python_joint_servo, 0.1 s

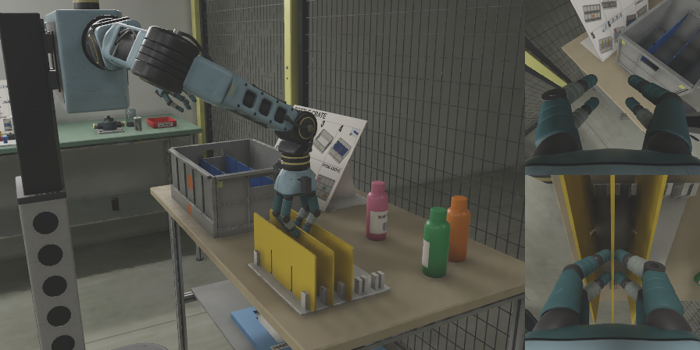R joints 12 88 -40 100 82 -63 13, 367 -476 117, 0 0 -100, 100 0 0, 1, tips 19 -8 132, 19 9 132, -19 9 132, -19 -8 132. L joints 78 108 -97 107 -41 45 -165, 422 420 274, 54 -54 -64, -70 -71 0, 40, tips 19 28 131, 19 -28 131, -19 -28 131, -19 28 131. Torso joints 762. Base. Camera -138 -1371 525, 42 87 -27, 90 -44 -2
right.servo_j([0.205, 1.528, -0.694, 1.746, 1.429, -1.099, 0.234])
right.gripper.move(0.001)
right.move_thumb(0.019, -0.008, 0.132)
right.move_index(0.019, 0.009, 0.132)
right.move_middle(-0.019, 0.009, 0.132)
right.move_ring(-0.019, -0.008, 0.132)
left.servo_j([1.365, 1.885, -1.690, 1.868, -0.709, 0.779, -2.878])
left.gripper.move(0.040)
left.move_thumb(0.019, 0.028, 0.131)
left.move_index(0.019, -0.028, 0.131)
left.move_middle(-0.019, -0.028, 0.131)
left.move_ring(-0.019, 0.028, 0.131)
torso.move(0.762)
base.move(0.000, 0.000, 0.000)

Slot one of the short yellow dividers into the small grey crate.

right.servo_j([0.224, 1.614, -0.674, 1.807, 1.500, -1.124, 0.239])
right.gripper.move(0.000)
right.move_thumb(0.019, 0.008, 0.123)
right.move_index(0.019, -0.016, 0.117)
right.move_middle(-0.019, -0.017, 0.116)
right.move_ring(-0.019, 0.017, 0.117)
left.servo_j([1.366, 1.885, -1.691, 1.867, -0.708, 0.780, -2.879])
left.move_thumb(0.019, 0.029, 0.130)
left.move_middle(-0.019, -0.028, 0.130)
